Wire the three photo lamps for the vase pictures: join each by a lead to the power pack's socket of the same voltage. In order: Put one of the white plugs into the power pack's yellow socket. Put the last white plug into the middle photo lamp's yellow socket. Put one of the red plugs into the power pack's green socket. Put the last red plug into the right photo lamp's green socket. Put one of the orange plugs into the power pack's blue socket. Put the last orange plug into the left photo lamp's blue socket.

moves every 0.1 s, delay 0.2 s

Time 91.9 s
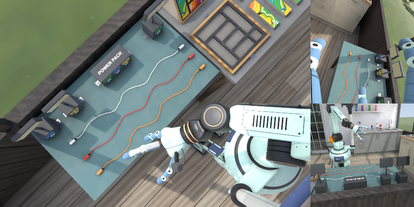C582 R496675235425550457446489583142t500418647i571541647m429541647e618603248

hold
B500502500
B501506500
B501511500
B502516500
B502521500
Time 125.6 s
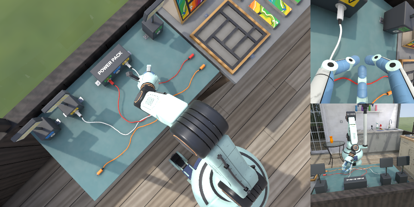C582 R501752325508575566591468526012t500486647i512507646m488507647e527630256

R544508520509525496500
R543511521510525494500
R542513521511523493500
R537516519509520493500
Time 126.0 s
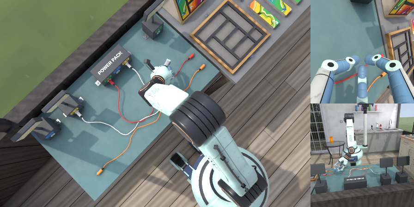C582 R522755334536567565592463487012t500486647i512507646m488507647e526638264

R530517516507516494500
R521516512505510496500
R513514507503505497500
R506509503
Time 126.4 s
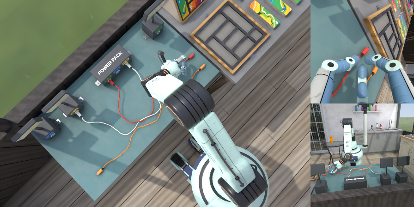C582 R537761341558556559581459459012t500486647i512507646m488507647e524650274

hold
hold
hold
R504501505
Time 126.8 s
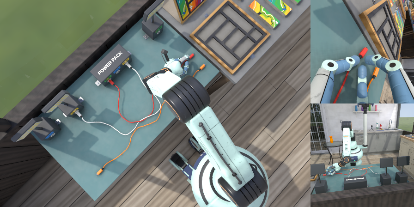C582 R540764342561554558579458456012t500486647i512507646m488507647e523652275

R509503509499499501500
R510505510
R509507509500499500500
R507508506501499500500
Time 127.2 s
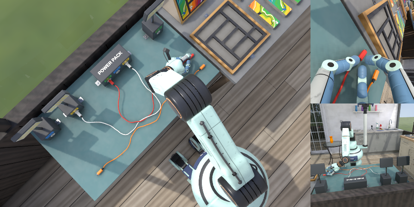C582 R542765345560555558580458457012t500486647i512507646m488507647e525653277

R504508504501499500500
hold
R500502500
hold
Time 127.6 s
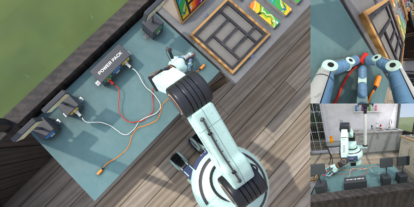C582 R544768347560554559580458457012t500487646i512507646m488508647e526656279

R500501500
Rt500503501i496498500m503497500
R500502501t500502499i496498498m504497498
Rt500506497i492495496m508494495
R501502501t500505497i492496496m508494495
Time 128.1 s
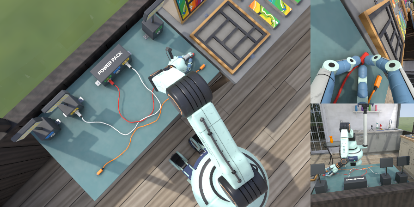C582 R544768347559554559580458457007t500489646i510506646m490507647e526656279

Rt500505498m508494496
Rt500504499i497498499m506495497
hold
Rt500505498i496497498m507495496
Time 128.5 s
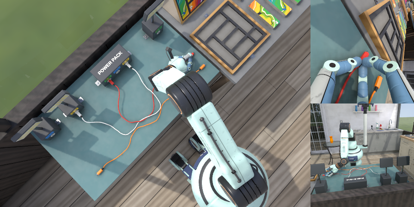C582 R544769347560554559580458457003t500490645i507504645m492506646e526656280

Ri495497497m507494496
hold
R500497501
R500492501500499500500
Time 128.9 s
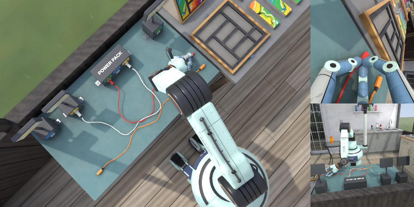C582 R544769347559554559580458457002t500490646i507504645m492506646e526656280

R498484502499494500500t500504498i497498498m506495496
R495479503498489501500t500503499i499500500m504496498
R492478506498484502500
R490480508497478503500m505495497
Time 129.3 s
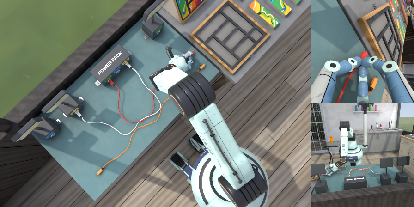C582 R543763348554555564584458465002t500490646i506503644m492506646e528650277

R488484510496473502500t500504498i498499499
R486486511496470502500
R485490512498468501500t500505498i497498498m506494496
R484493512499468501500i496498498m507494496
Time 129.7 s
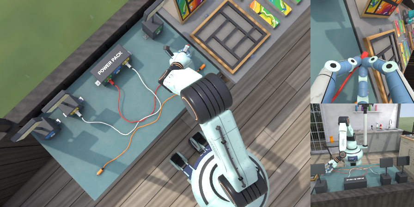C582 R537755353525560576592460501002t500490646i506503644m492506646e537639273

R484497513500468501500t500506497m508494495
R484499514502467501500i496498498
R483502515505467501500
R483505515506469502500
